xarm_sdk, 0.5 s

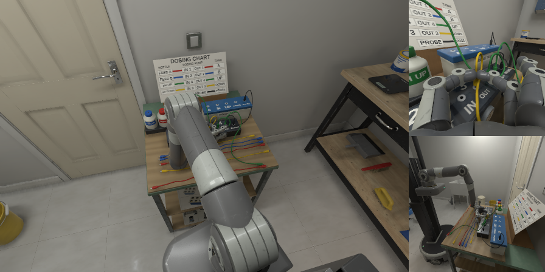R 664 -256 860, 46 -89 2, -89 -46 0, 0, tips 0 -12 160, 30 94 176, 0 8 163, -30 94 177. Base. Head -28 50. Camera 8 121 1665, 57 -30 -77, -46 -89 0
arm.set_servo_cartesian([663.8, -256.4, 859.9, -2.7, -89.0, 120.0])
arm.set_gripper_position(0)
arm.move_thumb(0.0, -12.2, 160.1)
arm.move_index(30.3, 94.3, 176.3)
arm.move_middle(0.0, 8.2, 162.8)
arm.move_ring(-30.3, 94.2, 176.6)
base.move(0.0, 0.0, 0.0)
head.move(-27.5, 50.3)

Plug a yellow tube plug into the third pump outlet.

arm.set_servo_cartesian([660.8, -252.1, 848.0, -154.4, -90.0, -88.3])
arm.move_thumb(0.0, 6.8, 146.2)
arm.move_index(30.3, 95.0, 176.3)
arm.move_middle(0.0, -19.8, 140.9)
arm.move_ring(-30.3, 93.5, 176.5)
